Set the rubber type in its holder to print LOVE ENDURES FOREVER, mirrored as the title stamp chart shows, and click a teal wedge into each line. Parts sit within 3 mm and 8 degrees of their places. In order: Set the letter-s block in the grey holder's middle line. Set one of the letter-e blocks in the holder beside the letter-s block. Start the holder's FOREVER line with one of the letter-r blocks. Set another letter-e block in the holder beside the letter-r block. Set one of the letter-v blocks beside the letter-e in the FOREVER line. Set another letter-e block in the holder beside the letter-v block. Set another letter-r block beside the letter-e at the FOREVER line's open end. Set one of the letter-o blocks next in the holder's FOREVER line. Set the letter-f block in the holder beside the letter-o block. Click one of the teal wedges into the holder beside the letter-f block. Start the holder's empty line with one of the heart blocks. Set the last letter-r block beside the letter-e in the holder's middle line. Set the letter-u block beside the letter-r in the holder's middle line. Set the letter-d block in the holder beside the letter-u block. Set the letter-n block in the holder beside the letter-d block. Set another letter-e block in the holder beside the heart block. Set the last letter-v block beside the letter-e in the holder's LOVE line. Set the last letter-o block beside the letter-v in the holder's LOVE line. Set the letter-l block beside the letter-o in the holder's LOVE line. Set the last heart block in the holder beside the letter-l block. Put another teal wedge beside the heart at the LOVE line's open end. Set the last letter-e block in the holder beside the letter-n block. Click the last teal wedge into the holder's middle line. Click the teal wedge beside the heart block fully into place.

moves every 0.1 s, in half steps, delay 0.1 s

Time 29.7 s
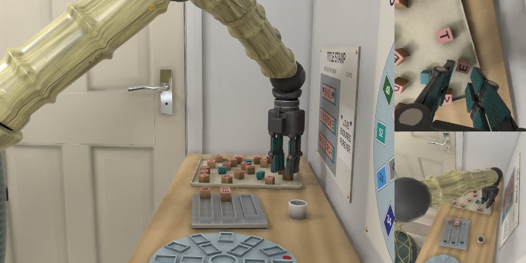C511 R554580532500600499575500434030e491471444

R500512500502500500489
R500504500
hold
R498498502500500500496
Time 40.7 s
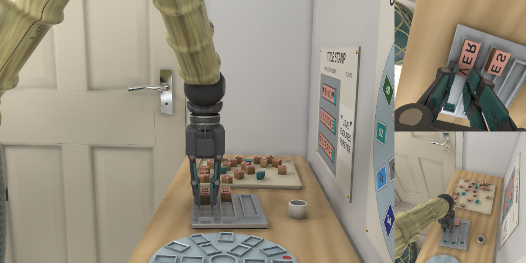C511 R502580481500600500600500501025e475453387

hold
R500494502e501504494
R500484502e498502489
R501472504
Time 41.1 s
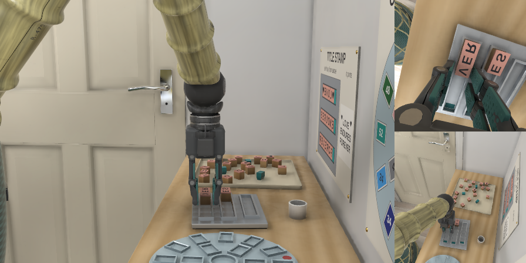C511 R502580481500600499600500501030e475454386

R505460509498500500500
R513460529494496499500
R527466557488494496500
R542476586483490495500e519492615
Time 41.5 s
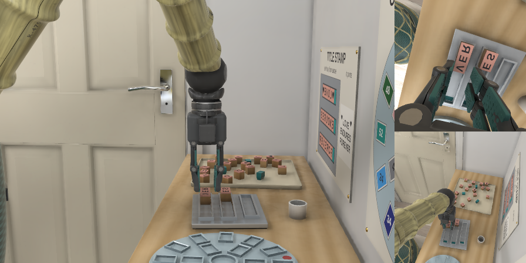C511 R504572485501600497600499503030e474451392

R554484613477486494500e528504649
R562494624475484494500
R565498631474484496500
R563500632474484496500e520540674
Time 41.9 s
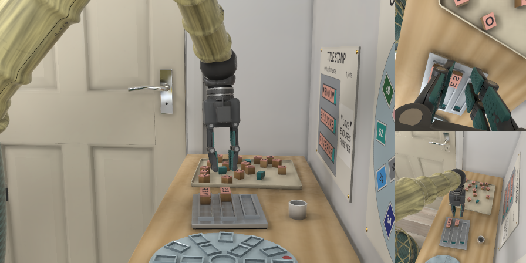C511 R516569509505598480599497513030e479454426

R565504635474484496500e515556675
R562514626475486494500e511568662
R554520613477486494500
R540520586482488497500
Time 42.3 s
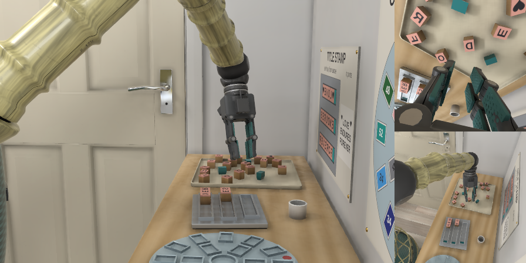C511 R529570537510592463597499524030e482468461

R529516558488492498500
R517510529
hold
hold
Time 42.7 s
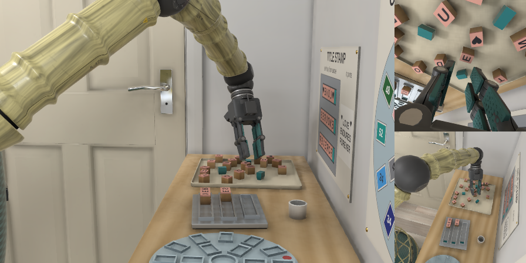C511 R534574548512589456596501529030e482475471

hold
hold
R502510498
R502522498
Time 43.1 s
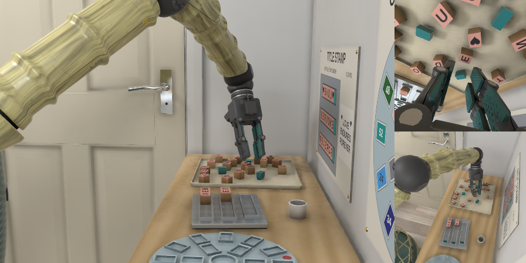C511 R534574548513589457596500529030e482475471

R503528496
R500526498
R498518498
R500510500500500500489
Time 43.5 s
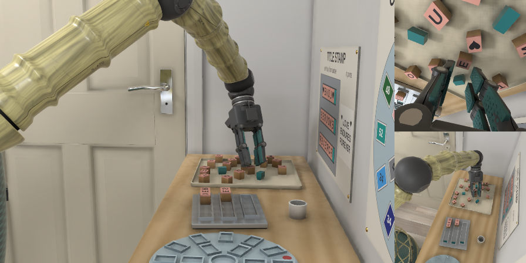C511 R534579547513589457596500529030e483477472

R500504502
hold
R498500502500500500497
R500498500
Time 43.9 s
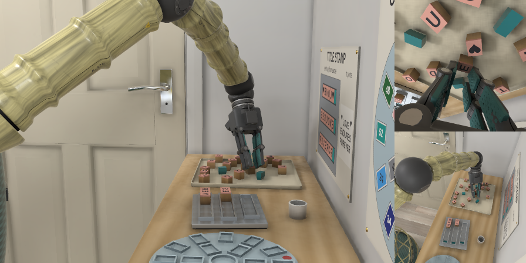C511 R534580547513589457596500529021e483477473

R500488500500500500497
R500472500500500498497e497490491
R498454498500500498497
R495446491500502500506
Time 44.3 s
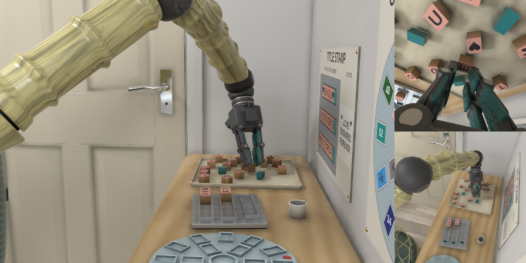C511 R534576547513589457596500529022e482475471

R486452473500504502500
R478464452500506500500
R464480423500510500500e491450432
R454490399500512502500e492446415
